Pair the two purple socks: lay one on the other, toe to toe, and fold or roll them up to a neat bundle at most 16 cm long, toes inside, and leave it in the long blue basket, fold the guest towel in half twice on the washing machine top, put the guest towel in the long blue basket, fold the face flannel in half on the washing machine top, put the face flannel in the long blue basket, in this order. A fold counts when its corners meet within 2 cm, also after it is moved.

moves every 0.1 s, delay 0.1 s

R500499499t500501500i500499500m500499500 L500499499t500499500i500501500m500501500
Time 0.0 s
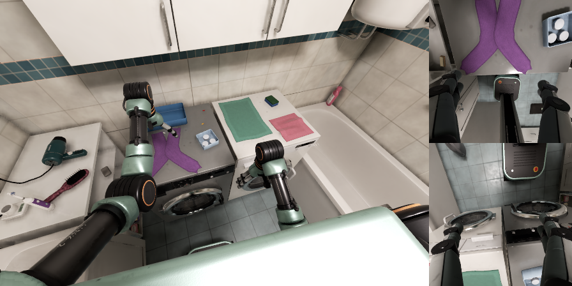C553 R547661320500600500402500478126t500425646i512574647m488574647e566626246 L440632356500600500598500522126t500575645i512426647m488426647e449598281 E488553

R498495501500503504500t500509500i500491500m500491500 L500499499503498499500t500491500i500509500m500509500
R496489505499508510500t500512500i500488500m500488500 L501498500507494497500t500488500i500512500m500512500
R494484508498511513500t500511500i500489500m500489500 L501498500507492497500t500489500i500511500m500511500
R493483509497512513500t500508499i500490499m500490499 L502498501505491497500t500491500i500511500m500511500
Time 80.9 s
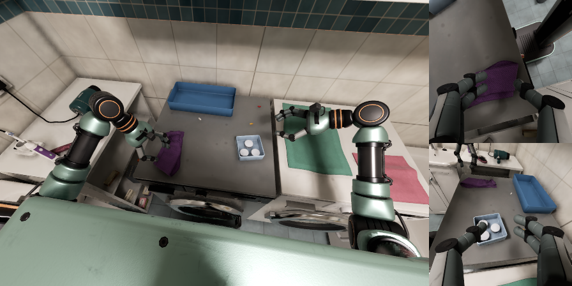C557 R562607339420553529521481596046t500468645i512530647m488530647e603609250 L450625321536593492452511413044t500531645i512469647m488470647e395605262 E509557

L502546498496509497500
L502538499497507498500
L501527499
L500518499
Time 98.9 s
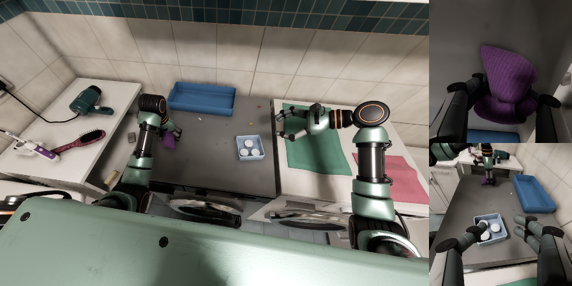C557 R562607339420553529521481596046t500468645i512531647m488530647e603609250 L451648354503599511401502511029t500527646i512482647m488479647e438618274 E509557

Lt500493499i500507499m500506499
Lt500493499m500506499
Lm500505500
Lt500495500m500505500
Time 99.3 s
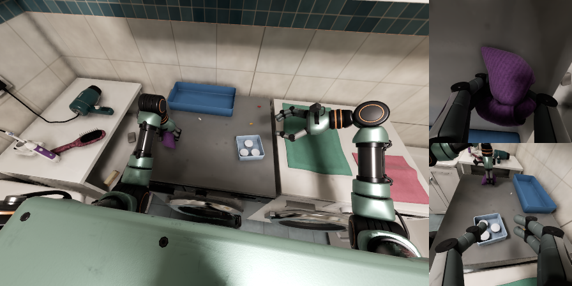C557 R562607339420553529521481596046t500468645i512530647m488530647e603609250 L451648354503599511401502511018t500521646i512487647m488485646e438618274 E509557

Lt500495500m500505500
Lt500494500
Lt500498499i500501499m500501499
Lt500494498i500505499m500504499
Lt500491497i500508498m500507498
Lt500489496i500509497m500509497
hold
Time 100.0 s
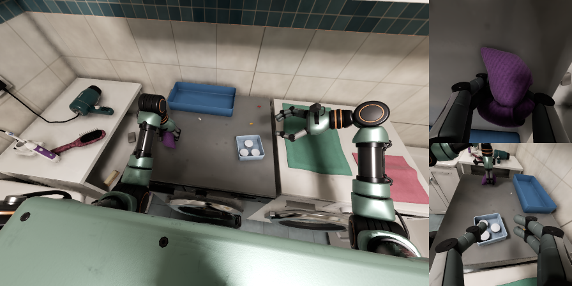C557 R562607339420553529521481596046t500468645i512530647m488530647e603609250 L451648354503599511401502511012t500517646i512489647m488488647e438618274 E509557

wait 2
L499498499
L499496499501500499500
L499494499502500498500
L499492499503500498500
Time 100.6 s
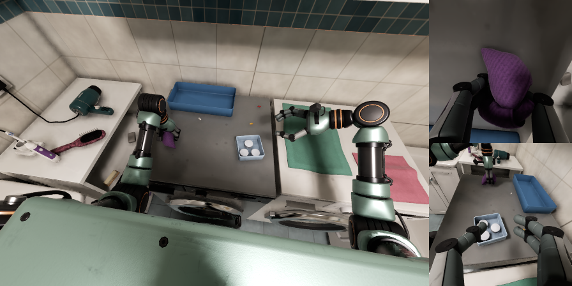C557 R562607339420553529521481596046t500468645i512530647m488530647e603609250 L451647354503599512401502511009t500516645i512490646m488490646e437618274 E509557

L499480499505499496500
L500467499506497494500
L500462502506490492500
L500466505504482490500
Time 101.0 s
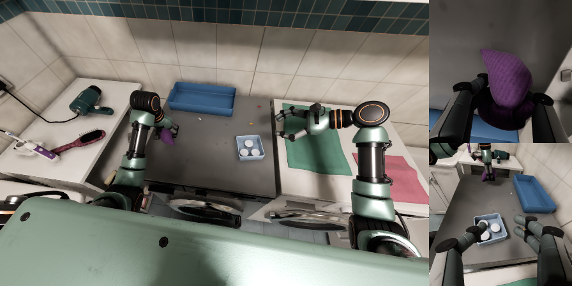C557 R562607339420553529521481596046t500468645i512531647m488530647e603609250 L451639354509598519401507509009t500516645i512490646m488490646e432618273 E509557

L501476507502475489500
L501486508501472489500
L501490508500470490500
L501490508500470490500
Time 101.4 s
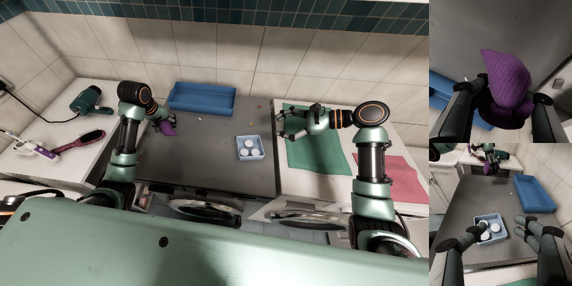C557 R562607339420553529521481596046t500468645i512531647m488530647e603609250 L452629357515595527405522477008t500515645i512490646m488490646e427616276 E509557

L502490508500470490500
L502490508500470489500
L502490508500471489500
L502491508500471490500
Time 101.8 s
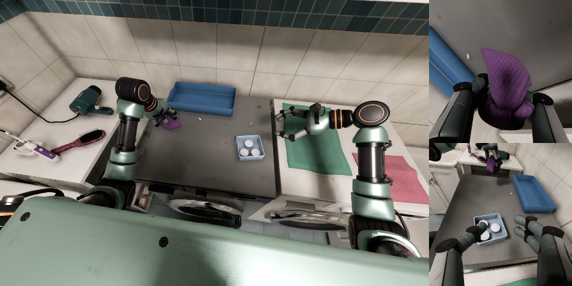C557 R562607339420553529521481596046t500468645i512531647m488530647e603609250 L452625361516593534428534439007t500515645i512491646m488490646e428615277 E509557

L502491508500470490500
L502490509501469490500
L502490509501470490500
L501491507500473490500
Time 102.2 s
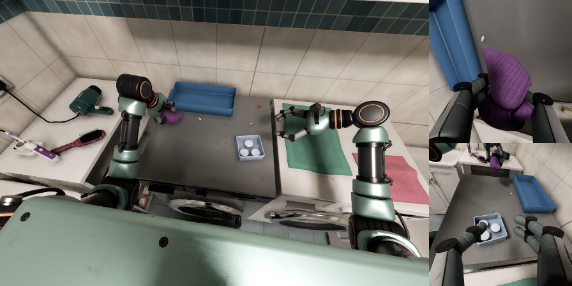C557 R562607339420553529521481596046t500468645i512531647m488530647e603609250 L453621365513590541467543416007t500515645i512491646m488490646e431615279 E509557

L501494504500482493500
hold
hold
hold
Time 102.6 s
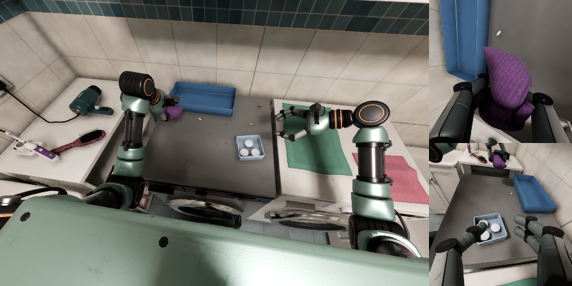C557 R562607339420553529521481596046t500468645i512531647m488530647e603609250 L454619368511589544494545411007t500515645i512491646m488490646e434615280 E509557

hold
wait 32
R499500505499501496500t500498500i500503500m500503500 L500498506500493496500
R498502511499501492500 L502498513500486492500
R497502515498501490500i500502500m500502500 L502498516500483491500
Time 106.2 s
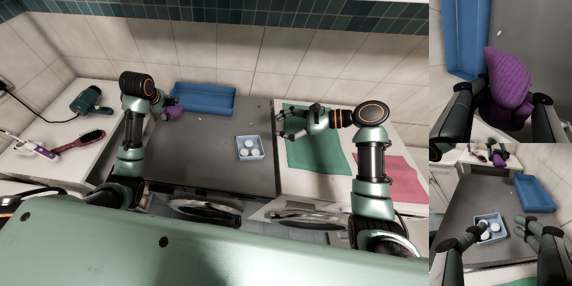C557 R562607340422555529522481596046t500468645i512531647m488531647e602609252 L454619369511589544498545411007t500515645i512491646m488490646e434615281 E509557

R497503514498501490500 L502499516499484491500
R498503513498502490500 L502498516500484490500
R498502512499502490500 L503498515500484490500
R498502513499501490500 L503497515500484491500
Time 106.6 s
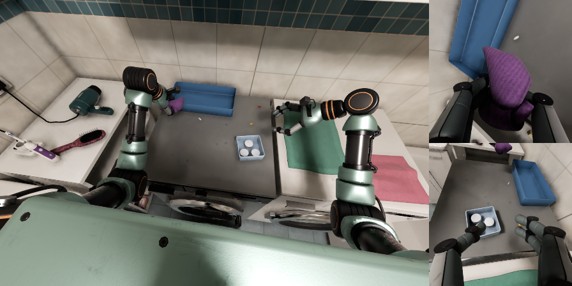C557 R561609346431566528520480596049t500466645i512533647m488533647e594610260 L455619376512588547526542413006t500515645i512491646m488491646e436613284 E509557

R498503513498501490500 L502497515500484491500
R498503514498501490500 L502498516500484490500
R498503514499501490500 L503498516500484490500
R498502514499501490500 L503498515500484491500
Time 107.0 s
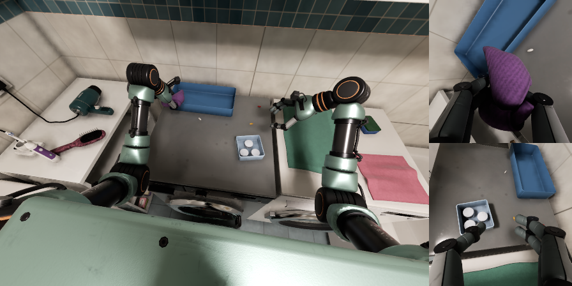C557 R561611352442576528519480596049t500466645i512533647m488533647e586608269 L456618383513586549551537422006t500515645i512491646m488491646e438610288 E509557

R498502513499502490500 L503497515500484491500
R498502513499502490500 L503498515500484490500
R498503513499501490500 L503498516500484490500
R498503513499501491500 L503500517500484491500
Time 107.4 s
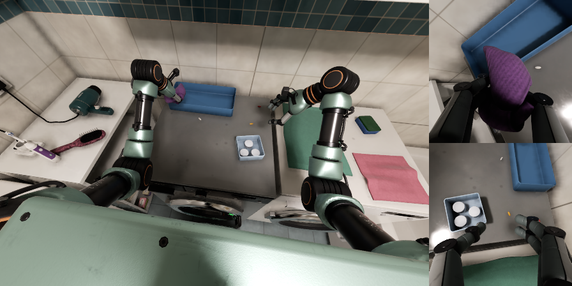C557 R560613359454584527518479596049t500466645i512533647m488533647e577606276 L458617390513585552572528437006t500514645i512491646m488491646e440608292 E509557

R498503512499501491500 L503502518500484491500
R499503509499501492500 L504506520500484491500
R499501507499501494500 L505510523500484491500
R499500505500501496500 L505516526500485491500
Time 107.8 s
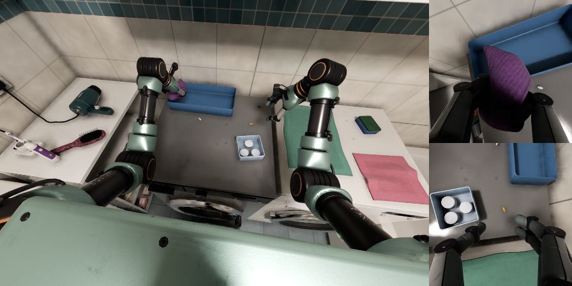C557 R560615364465590526516478596049t500466645i512533647m488533647e570602281 L459619399512583554589516456006t500514645i512491646m488491646e443605296 E509557

R500499503500500497500 L505521529500485491500
R500499500 L505524528501487492500
R500499499500500500500 L505526525501489494500
L504527518501493496500
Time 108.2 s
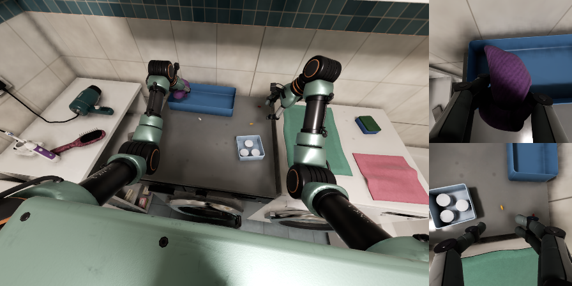C557 R560615366470592526516478596049t500466645i512533647m488533647e568601282 L461628411511582556597504476006t500514645i512491646m488491646e447600301 E509557

L503527511500496498500
L501528506
L500524503
L500514500501500500500
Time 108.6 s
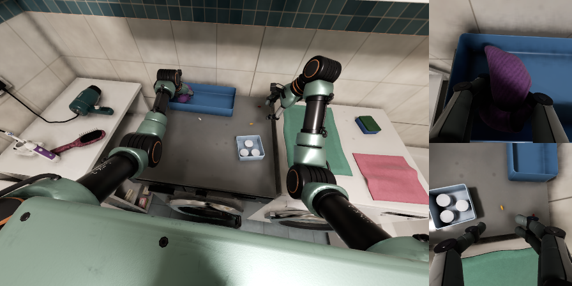C557 R560615366469592526516478596049t500466645i512533647m488533647e568601282 L462640418509582557599500484006t500514645i512491646m488491646e449595305 E509557

L500504499
hold
hold
hold
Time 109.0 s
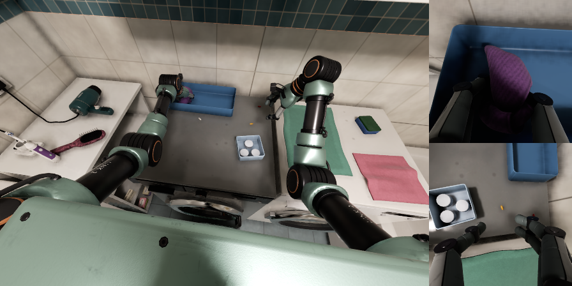C557 R560615366469592526516478596049t500466645i512533647m488533647e568601282 L462644418509581558599500483006t500514645i512491646m488491646e449595305 E509557

hold
hold
hold
R501499499
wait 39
Lt500495498i500503499m500503499
Lt500510501i500488502m500488502
Lt500529502i500467502m500467502
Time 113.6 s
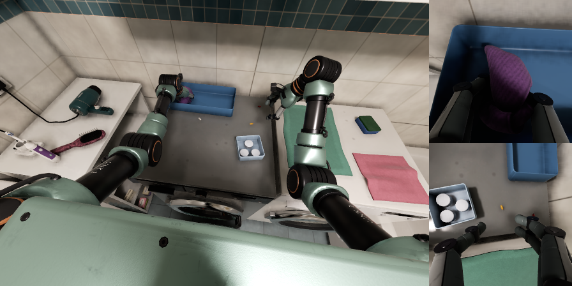C557 R560615366469592526516478596049t500466645i512533647m488533647e568601282 L462644418509581558599500483006t500514645i512491646m488491646e449595305 E509557

Lt500535501i500460501m500461501
Lt500531499i500467499m500468499
Lt500517498i500481498m500481498
Lt500507499
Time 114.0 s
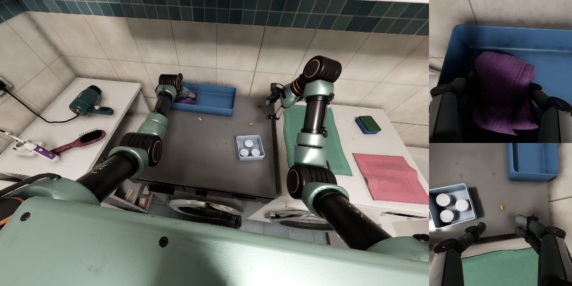C557 R560615366469592526516478596049t500466645i512533647m488533647e568601282 L462644418509581558599500484078t500549646i512453647m488454648e449595305 E509557

hold
hold
hold
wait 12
L500493497
